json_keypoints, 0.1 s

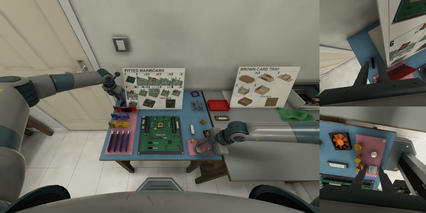R 350 -235 26, 0 38 -93, -100 0 0, 46. L 717 294 57, 20 -7 -98, -35 -94 0, 29. Base. Head 0 52. Camera 131 -1 722, 61 0 -79, 0 -100 0
{"right": {"points": [349.9, -280.2, 137.0, 383.0, -235.1, 25.8, 316.8, -235.2, 25.7]}, "left": {"points": [693.0, 302.1, 174.2, 708.3, 270.5, 56.8, 725.5, 316.9, 57.0]}, "base": [0.0, 0.0, 0.000], "head": [-0.001, 0.906]}

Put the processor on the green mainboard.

{"right": {"points": [349.8, -280.6, 136.8, 362.9, -235.5, 25.6, 336.8, -235.5, 25.5]}, "left": {"points": [693.0, 302.0, 174.1, 708.3, 270.5, 56.7, 725.5, 316.9, 56.9]}, "base": [-0.1, 0.0, 0.000]}
